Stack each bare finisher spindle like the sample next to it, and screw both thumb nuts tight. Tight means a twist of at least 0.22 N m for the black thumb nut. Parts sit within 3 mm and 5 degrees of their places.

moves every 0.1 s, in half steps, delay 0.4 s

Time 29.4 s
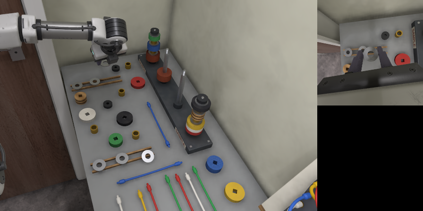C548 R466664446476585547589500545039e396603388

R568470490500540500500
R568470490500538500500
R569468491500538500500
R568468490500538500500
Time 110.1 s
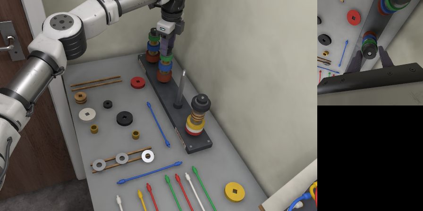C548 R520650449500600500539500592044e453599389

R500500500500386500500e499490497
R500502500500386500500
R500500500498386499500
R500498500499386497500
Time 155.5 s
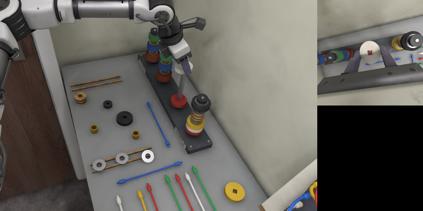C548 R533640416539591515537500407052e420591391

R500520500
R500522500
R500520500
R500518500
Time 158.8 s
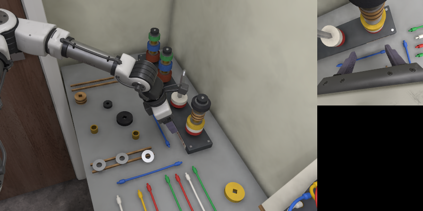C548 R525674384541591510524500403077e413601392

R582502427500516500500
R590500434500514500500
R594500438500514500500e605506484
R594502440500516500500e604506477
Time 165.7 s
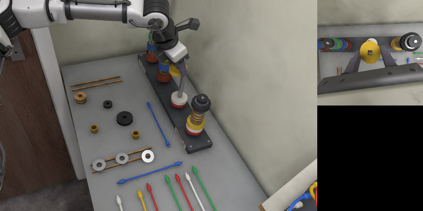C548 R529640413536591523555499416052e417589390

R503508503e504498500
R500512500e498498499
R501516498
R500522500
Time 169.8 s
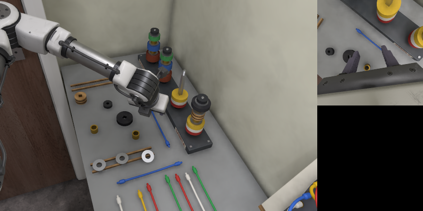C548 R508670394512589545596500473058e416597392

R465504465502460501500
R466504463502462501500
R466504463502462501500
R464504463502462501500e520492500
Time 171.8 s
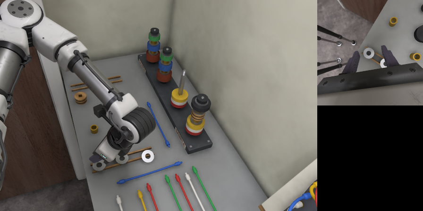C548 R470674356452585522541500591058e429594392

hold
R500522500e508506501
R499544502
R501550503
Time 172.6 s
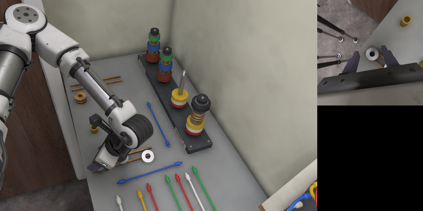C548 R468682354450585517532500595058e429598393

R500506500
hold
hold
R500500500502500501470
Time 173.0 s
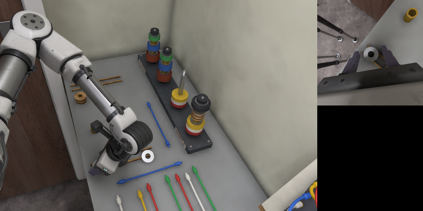C548 R468688354450585517532500595058e431602393

hold
R500500500500500500500
hold
hold
hold
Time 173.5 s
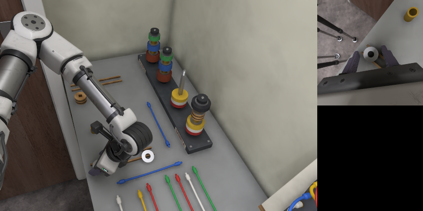C548 R468689354450585517532500595058e431603393

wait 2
R504478502500506500490
R506454507500514500500
R513446515500526500500
R519452521500534500500e507456490
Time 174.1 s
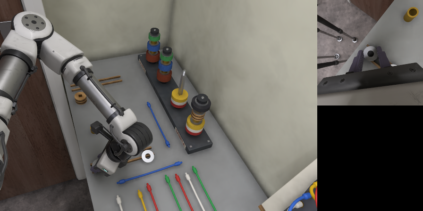C548 R468689354450585517532500595036e431603393

R527458529500536500500
R530464532502538501500
R531468535502538501500
R534470537500538500500
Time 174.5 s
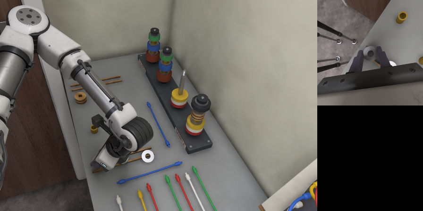C548 R470681355452585522542500591036e430598393

R536472537500538500500
R533474539500538500500
R533474539500538500500
R536474537500538500500e488474493
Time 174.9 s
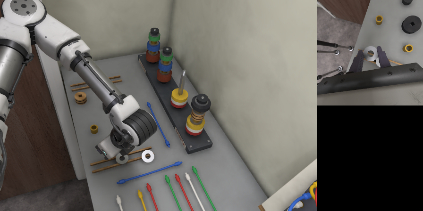C548 R476673362459585535565500576036e431591391

R536472537502538501500
R536474537502538501500
R534474537501538498500
R534474537501538498500e470504500
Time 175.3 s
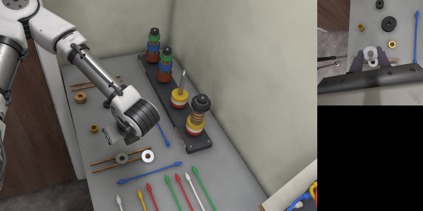C548 R483668370470585544583501555036e429587390

R534472537500538500500e467522505
R536474537500538500500
R536474537500538500500
R535474535500538500500
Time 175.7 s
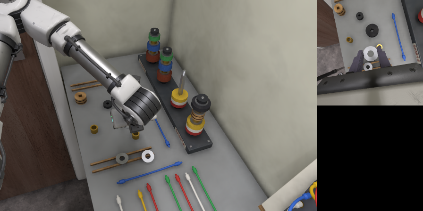C548 R491662378484585551595500530036e425582388

R535472535500538500500e470508500
R534474537500538500500e469532506
R536474537501538498500e472532505
R537474536501538498500
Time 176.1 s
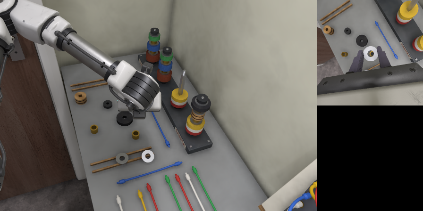C548 R499656386498585553600501503036e419585389

R535472535502538501500
R535474535500538500500
R535476535500538500500
R535474535501538498500
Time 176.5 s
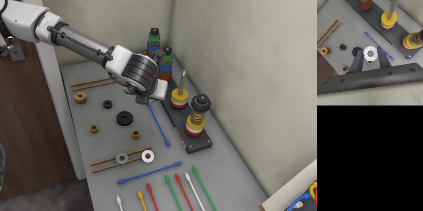C548 R506651393513585551597500475036e413589389

R538476534501540498500
R538478534500538500500
R539482535500538500500
R538486532500536500500e511510505
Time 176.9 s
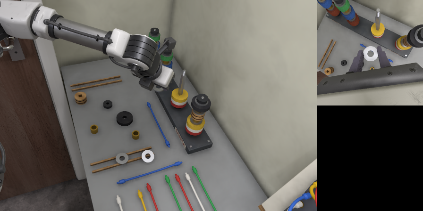C548 R514645401526585546586500449036e409591389

R533492525502530501500
R525494517502522501500
R515498511501512498500
hold
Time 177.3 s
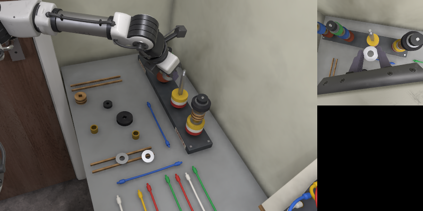C548 R522641408538585536568500427036e409594390

hold
hold
R510502507
R520502513
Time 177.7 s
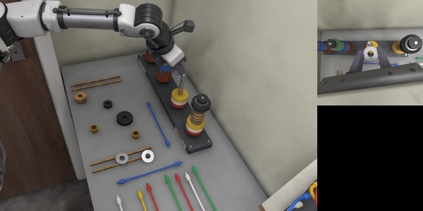C548 R528639412544585529555500417036e412596391

R526504516
R523506517
R519506512
R513504510
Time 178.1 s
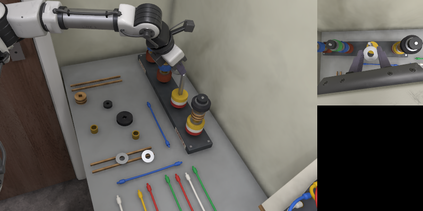C548 R529639413544585530555500417036e412596391

R508506506
R504510502
R500518500
R500526500
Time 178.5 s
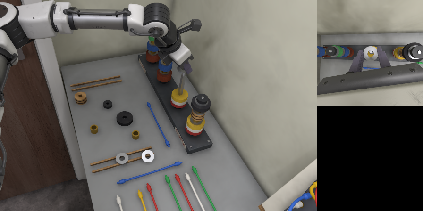C548 R533641416544585529555500417036e418598392

R500528500e497508501
R500530500e497508501
R497542501e499514502
R500558500
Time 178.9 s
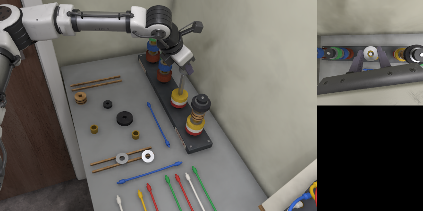C548 R535643417544585530555500417036e419599392

R500566500
R500566500
R500564500
R500560500
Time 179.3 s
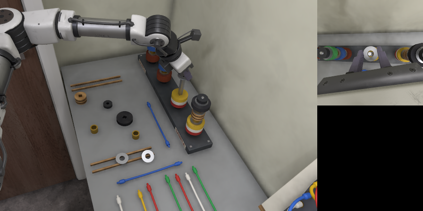C548 R534650417544585530555500417036e418602393

R500542500
R500518500499500502518
R500504500
R500502500500500500500
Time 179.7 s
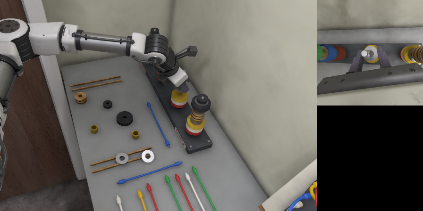C548 R535664416544585529555500417036e418609394

hold
hold
hold
hold
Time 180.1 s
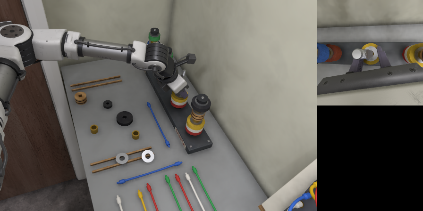C548 R535670416544585529555500417041e419612394

hold
R480496487
R458490471500500500489e461484494
R440490457499502502500e443482491
R434496447498502506500e438484488
R430504439495502507500e443490486
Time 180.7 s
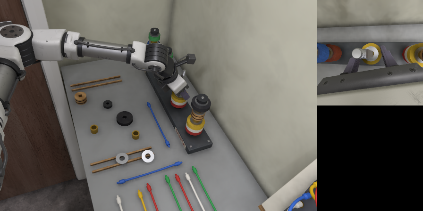C548 R534670416544585529555500417054e419612394

R430512435495502507500e444494484
R432516436495502507500e446496483
R434520436495502507500e449498482
R440522441495502507500e455496483
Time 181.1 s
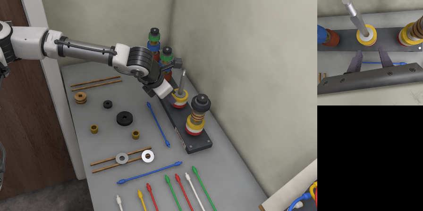C548 R521668407543586528554501416043e408609392

R449520447495502507500e461498485
R456518455
R465520465498502506500
R475520476
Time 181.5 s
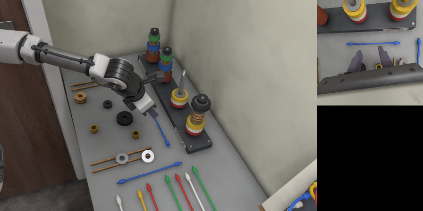C548 R507672393539588525553500415043e396609388

R487520485
R494514493
hold
hold
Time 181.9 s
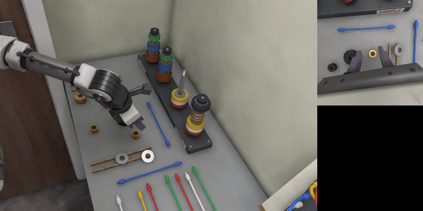C548 R498676384536590523552500415043e389609386

hold
R499522502499500502500
R499542502
R502550501
R500544500
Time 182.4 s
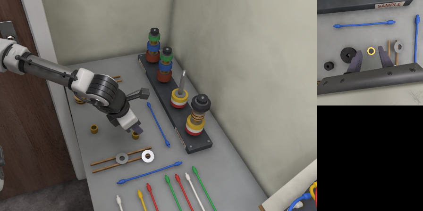C548 R497678383536590522552500415043e388610385

R500530500
R500518500
R500510500
R500506500
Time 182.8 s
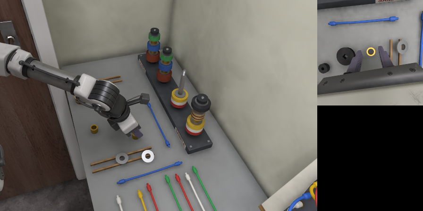C548 R497685383535591522552500415043e389614386

R500504500
hold
hold
R500498500500500500475
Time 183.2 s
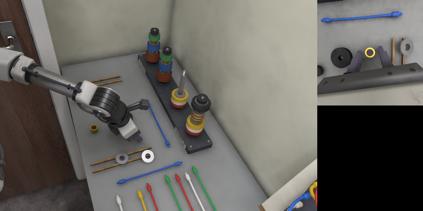C548 R497690383535591522552500415043e389617386

hold
hold
hold
hold
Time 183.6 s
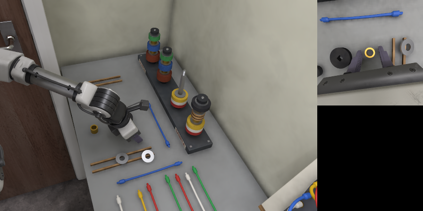C548 R497690383536591522552500415043e389618386

hold
hold
hold
R503474503500500500492
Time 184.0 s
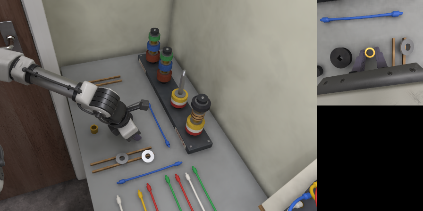C548 R497690383536591522552500415024e389617386

R506446507
R517424516
R529414528500498500500
R540412539
R545414546
